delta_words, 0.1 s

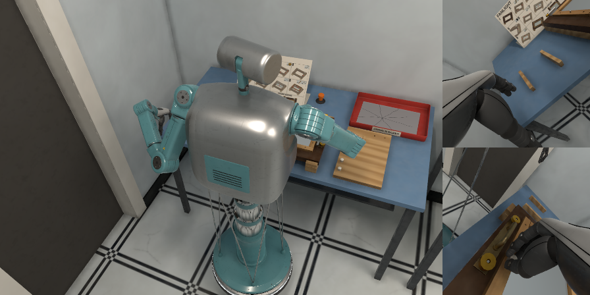R 174 1301 1292, 0 100 0, -91 0 42, 5, tips 16 36 124, 23 53 124, 5 59 125. L -391 1205 1344, 0 100 0, -41 0 -91, 96, tips 15 12 123, 21 -106 124, 4 -106 125. Base. Camera 1401, -7 72 69, 100 9 0

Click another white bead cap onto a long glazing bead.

R down 7 tipaway 0 close 5t501525490i498492497m500486493 L right 0
